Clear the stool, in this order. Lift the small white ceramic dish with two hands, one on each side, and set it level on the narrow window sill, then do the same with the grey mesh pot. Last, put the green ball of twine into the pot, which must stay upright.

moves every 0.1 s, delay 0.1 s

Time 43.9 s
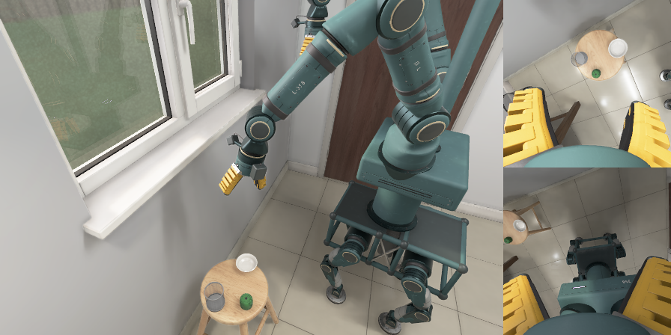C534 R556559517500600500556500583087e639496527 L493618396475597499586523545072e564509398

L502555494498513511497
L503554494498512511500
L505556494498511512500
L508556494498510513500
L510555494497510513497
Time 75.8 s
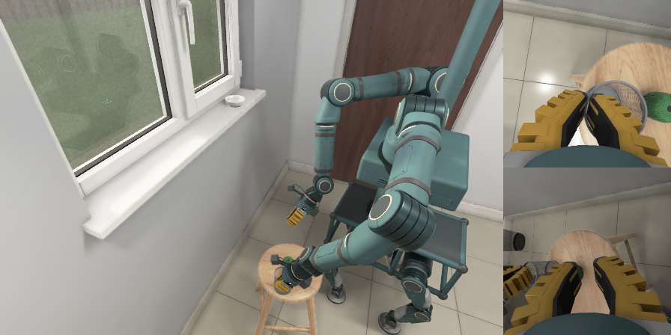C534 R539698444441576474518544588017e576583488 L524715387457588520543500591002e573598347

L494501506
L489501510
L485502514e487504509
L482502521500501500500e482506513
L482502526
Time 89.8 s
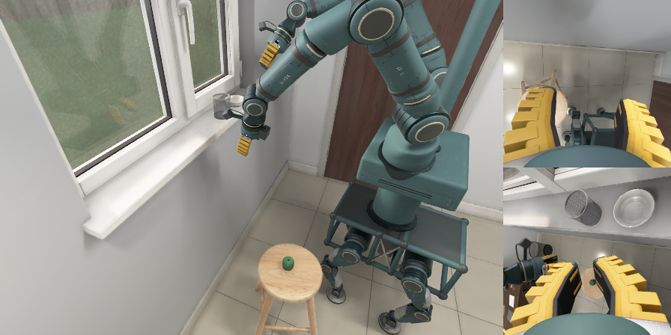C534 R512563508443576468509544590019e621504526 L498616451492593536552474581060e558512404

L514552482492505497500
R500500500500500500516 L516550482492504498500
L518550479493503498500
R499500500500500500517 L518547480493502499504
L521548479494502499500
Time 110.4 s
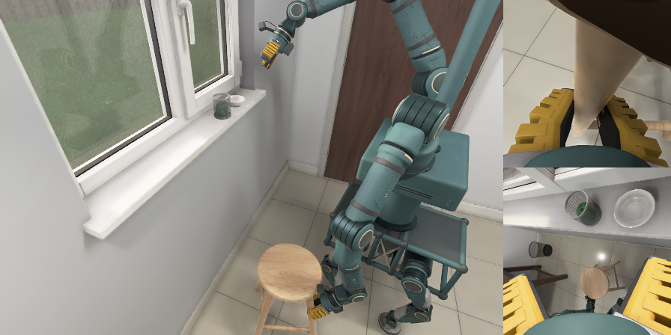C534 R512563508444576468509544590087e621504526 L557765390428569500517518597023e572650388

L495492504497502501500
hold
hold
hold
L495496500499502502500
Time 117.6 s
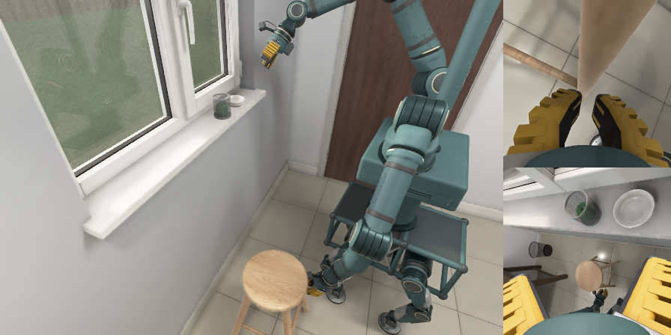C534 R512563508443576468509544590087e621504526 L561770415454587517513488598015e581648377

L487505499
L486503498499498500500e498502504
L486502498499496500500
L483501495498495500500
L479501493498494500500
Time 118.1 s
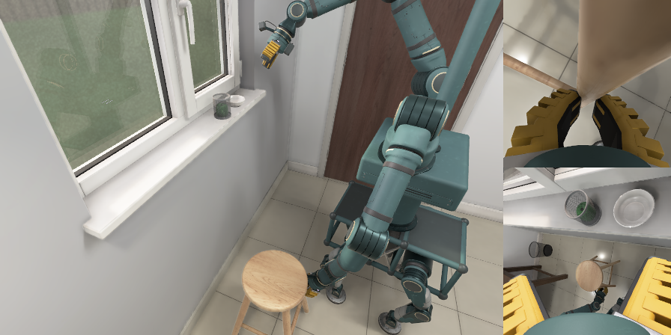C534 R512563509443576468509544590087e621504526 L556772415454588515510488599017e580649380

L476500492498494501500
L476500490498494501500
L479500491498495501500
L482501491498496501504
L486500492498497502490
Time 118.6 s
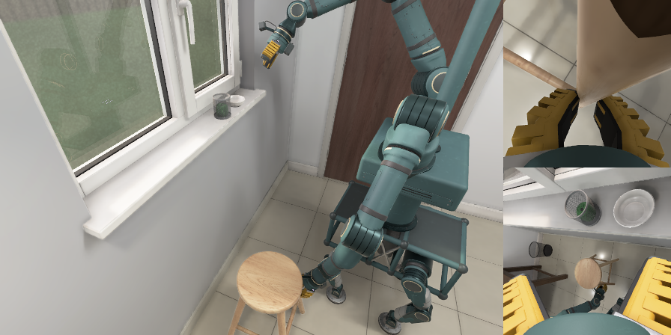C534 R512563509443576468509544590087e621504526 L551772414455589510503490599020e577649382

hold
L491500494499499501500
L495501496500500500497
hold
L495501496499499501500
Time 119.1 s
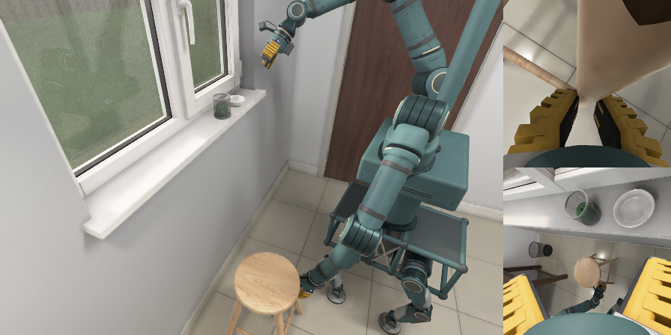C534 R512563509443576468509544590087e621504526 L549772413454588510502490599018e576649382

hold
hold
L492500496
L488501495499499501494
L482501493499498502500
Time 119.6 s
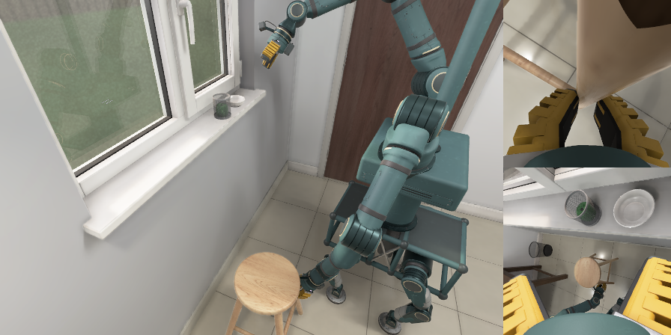C534 R512563509443576468509544590087e621504526 L548772413454588509502490600019e576649382

L476501492499497503500
L469500490499497504500
L464499488499497504500
L463499488499497503506
L464498488499497503492
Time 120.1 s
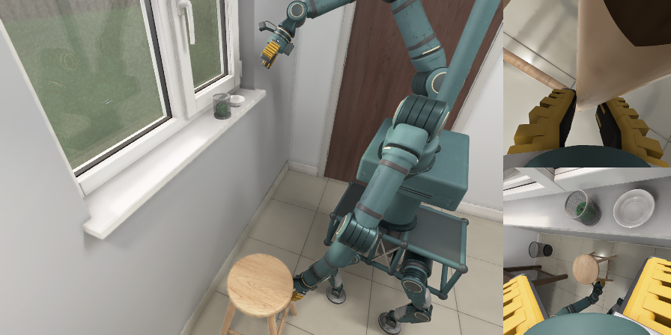C534 R512563509443576468509544590087e621504526 L540773412452587509500490599023e575649385

L464498488499497503500
L466498487499497502500
L468499490
L502501502500501500500
hold
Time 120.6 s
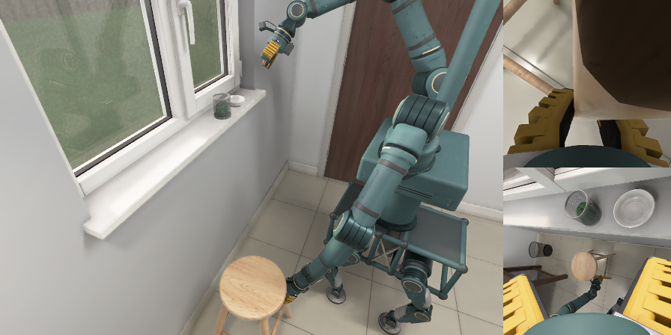C534 R512563509443576468509544590087e621504526 L531772409448585506497491600023e573650387

hold
L502501502501500499505
hold
L500500500500500500490
hold
hold
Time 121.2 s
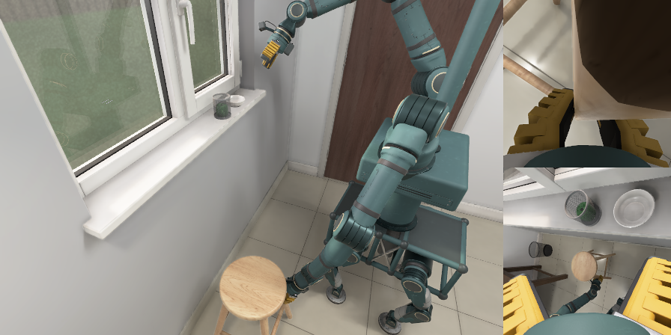C534 R512563508443576468509544590087e621504526 L531772409448585506497491600023e573650387

hold
L500500500500500500511
hold
hold
hold
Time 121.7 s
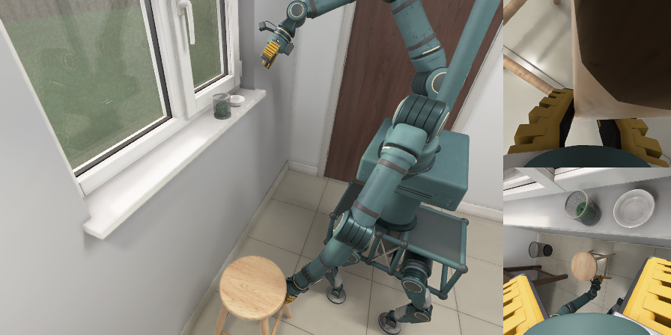C534 R512563508443576468509544590087e621504526 L531772409448585506497491600026e573650387

hold
hold
L502500501
L506500502
L511499503500498499500
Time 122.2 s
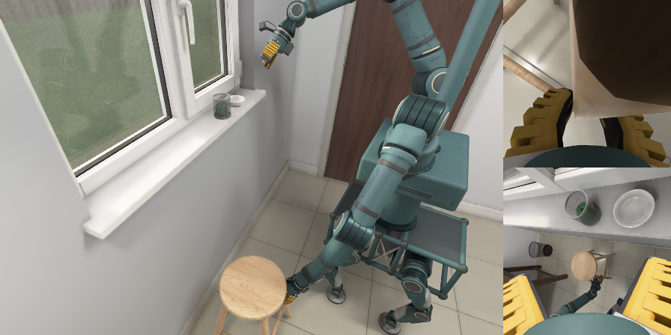C534 R512563508443576468509544590087e621504526 L532772409448585506497491600032e573650387

L516498503499495498500
L517497504498493497500
L515498503498492497500
L510499502498493498500
L505499501
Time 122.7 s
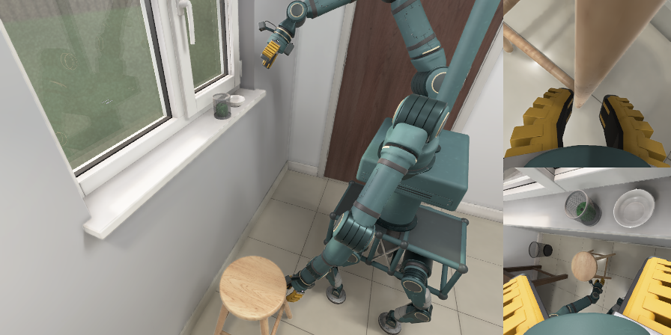C534 R512563508443576468509544590087e621504526 L539771411451587499487493599032e573649386

hold
L500500500
L500501500500500499476
hold
L500500500500500500500
hold
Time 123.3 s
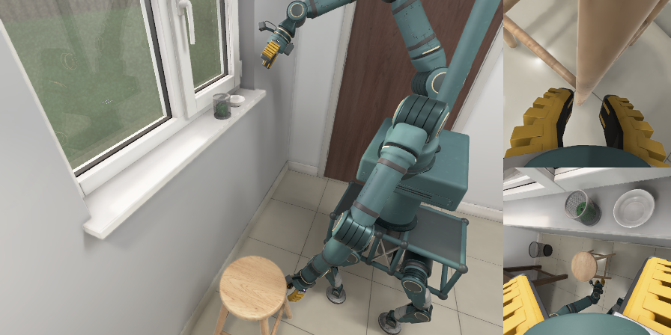C534 R512563509443576468509544590087e621504526 L540771411452588498485494599032e572648386

hold
hold
hold
hold
L499500500
L497500499
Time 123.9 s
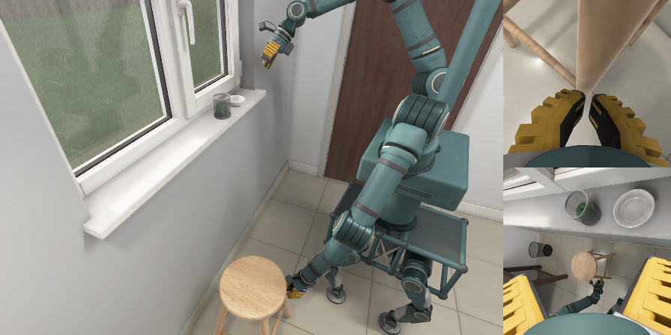C534 R512563508443576468509544590087e621504526 L540771411451587498485494599008e572649386

L495499498
L494499498
L494500498
L494500498
L494500498
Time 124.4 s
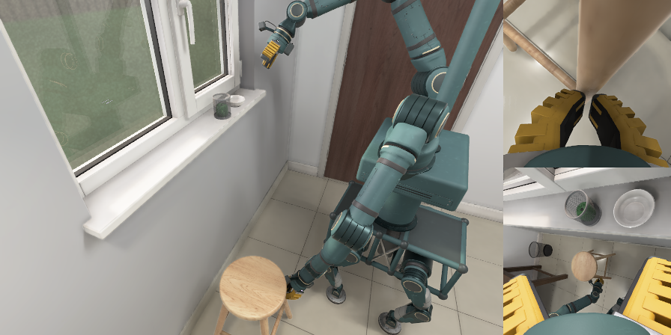C534 R512563508443576468509544590087e621504526 L537771410451587498485494599008e571648386

L494499498
L493499498499500501500
L491499498499500501497
L489499498499500501505
L488500497500500501507
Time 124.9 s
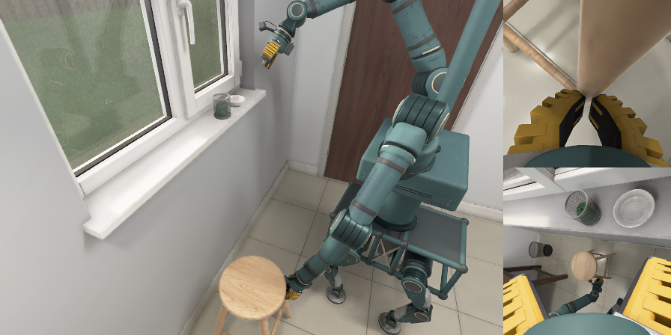C534 R512563509443576468509544590087e621504526 L536771410452588498485495599008e570648387

L487500496500500501504
L487500496
L486501495
L485501495499500501506
L484500494
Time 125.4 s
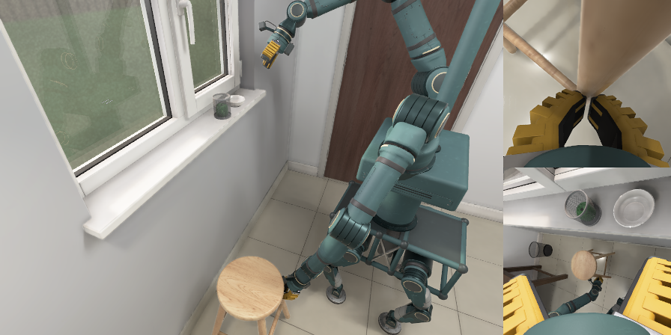C534 R512563509443576468509544590087e621504526 L533771410452588498486494599006e570648387

L500500500500500500500
L503500499
L503502500500500500510
L500501499500500500495
L500500500500500500491
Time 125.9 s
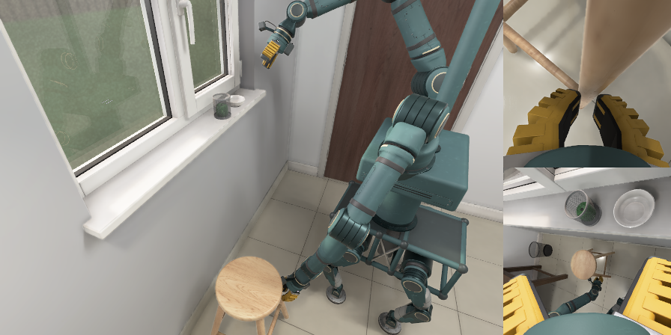C534 R512563509443576468509544590087e621504526 L533771410451587498486494599018e569648388

hold
L500500500500500500490
hold
L501501500499499500490
L502503501
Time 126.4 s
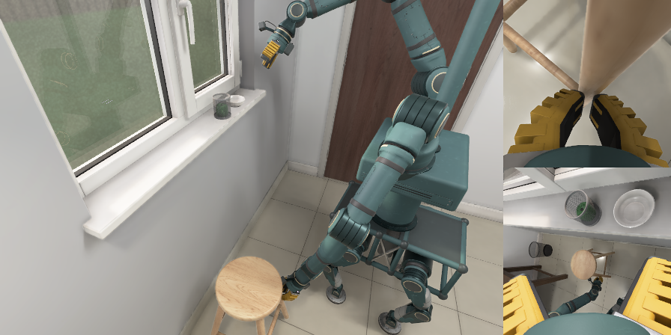C534 R512563508443576468509544590087e621504526 L533771409452587498485494599007e569648388

L503505502500498499500
L503505502
L503505502500499498500
L503505502500499498500
L501504501
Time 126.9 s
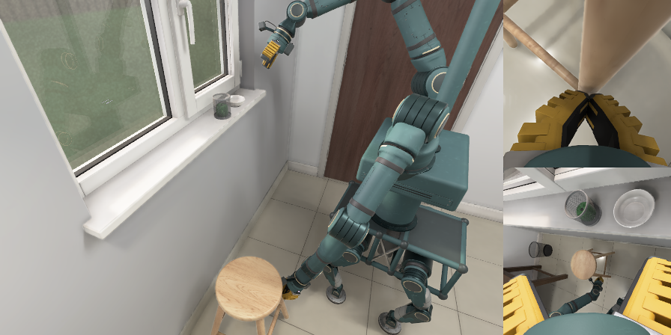C534 R512563508443576468509544590087e621504526 L535773410453588496483495598000e570649390

L497502500500499499500
L495500499
L494500499
L494500499
L493500498
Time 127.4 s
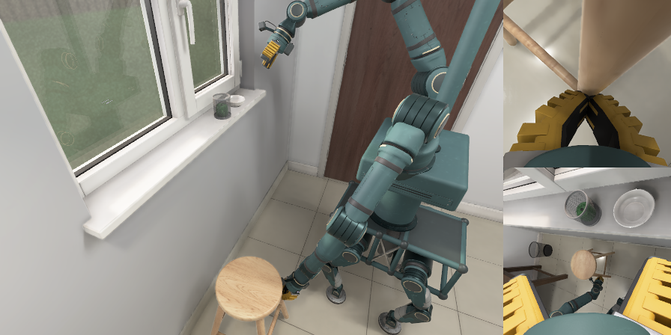C534 R512563509443576468509544590087e621504526 L534774410455589496482495598000e569650392

L491500497
L488500497
L487500496
L486500496
L486500495
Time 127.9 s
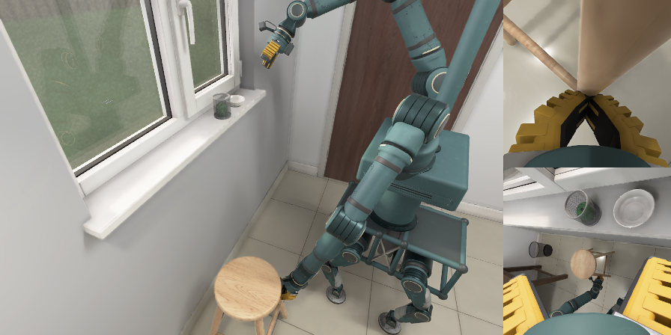C534 R512563509443576468509544590087e621504526 L532774410455589497482495598000e569650392

L486499495
L485500494
L485500494
L484500494
L484500494
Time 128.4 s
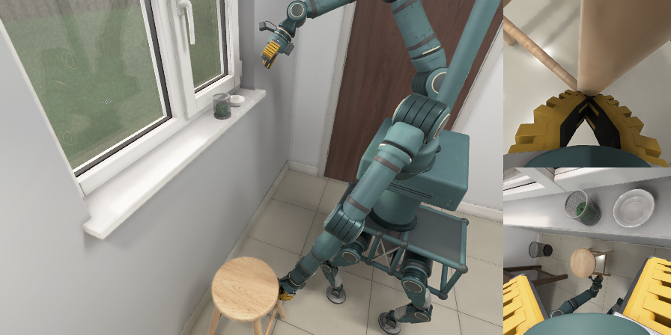C534 R512563509443576468509544590087e621504526 L530774410455589497482495598000e568649393

L484500494
L484500493
L484500493
L484500493
L484500493
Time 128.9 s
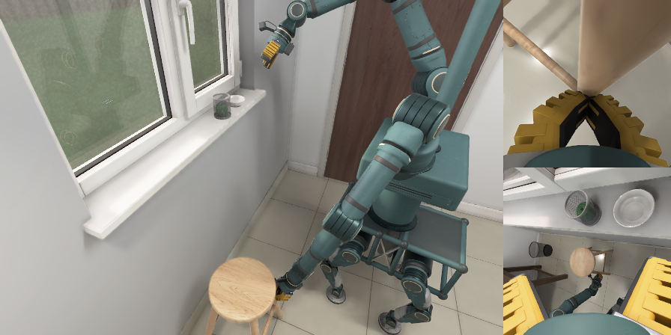C534 R512563509443576468509544590087e621504526 L527774410455589497482494598000e567649395

L484500493
L484500493
L484500493
L484500493
L484500493
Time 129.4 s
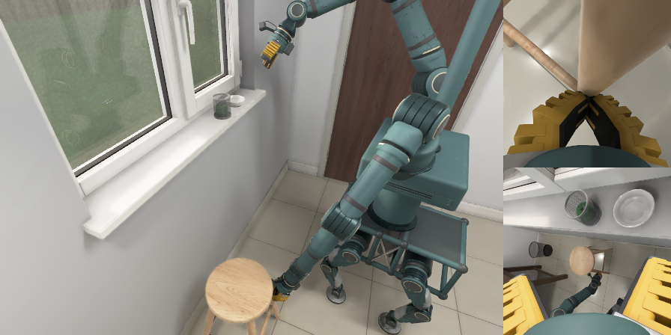C534 R512563509443576468509544590087e621504526 L524774409455589497482495598000e566650396

L484500493
L484500493
L486500493
L488500494
hold
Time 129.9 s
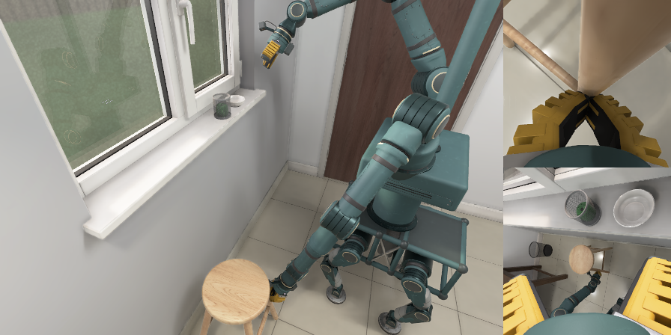C534 R512563509443576468509544590087e621504526 L521774408455589497482495598000e566650398

hold
hold
L499498497
L505495499
L512492501
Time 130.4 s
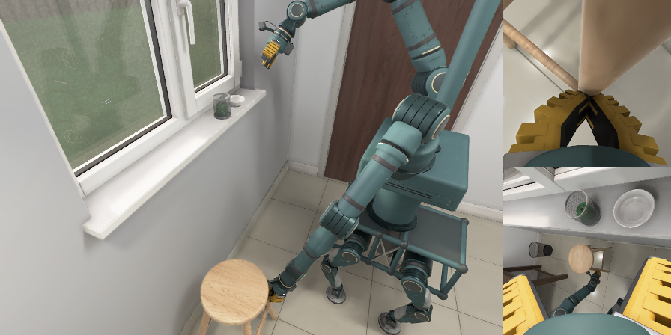C534 R512563508443576468509544590087e621504526 L520773408454589496482495598000e565650398

L520488504500500500507
L526481505e497482471
L531472506500501499515e496477466
L527463506500502498500
L523454504500503498526
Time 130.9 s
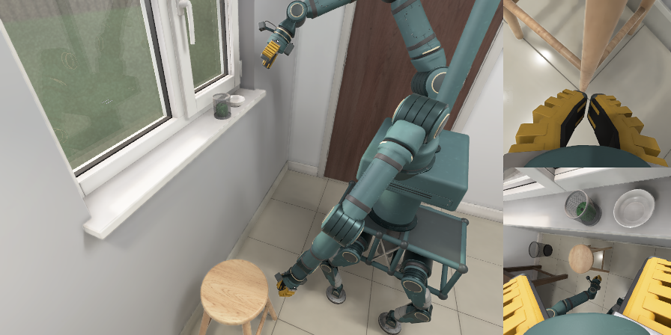C534 R512563508443576468509544590087e621504526 L532763410455589496483495598013e563642386

L517449503500503497500
L512448503499504496514
L507448502499504496500e480454483
L505446502499504496513e482452484
L505446501500504496500
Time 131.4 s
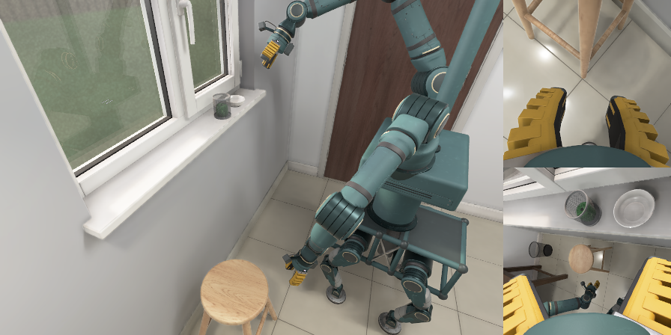C534 R512563509443576468509544590087e621504526 L539737411460592498488497599052e554621373

L503446501499505497514
L503446501499505497500
L503447501499505496510e488447496
L503454501499504496500
L502461501499503497503
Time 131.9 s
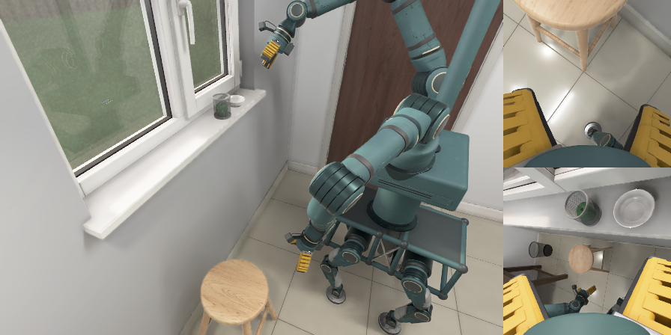C534 R512563508443576468509544590087e621504526 L541710412466594499496499600084e546595369

L501471502500502498500
L501480501
L500491501500501499500
L500497500
hold
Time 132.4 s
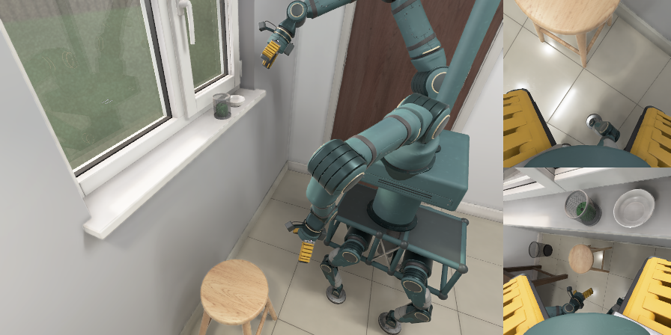C534 R512563508443576468509544590087e621504526 L542699412468595500499500600087e544581370

hold
hold
hold
hold
hold
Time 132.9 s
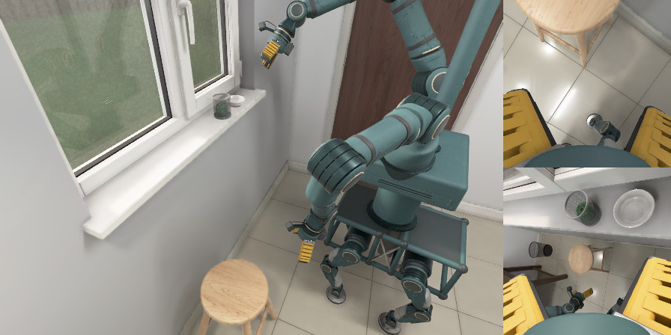C534 R512563509443576468509544590087e621504526 L542699412469595500499500600087e544580370

hold
hold
hold
hold
hold
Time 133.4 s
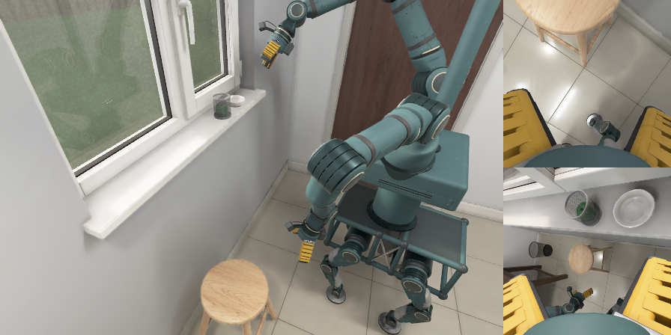C534 R512563508443576468509544590087e621504526 L542699412468595500499500600087e544580370

done
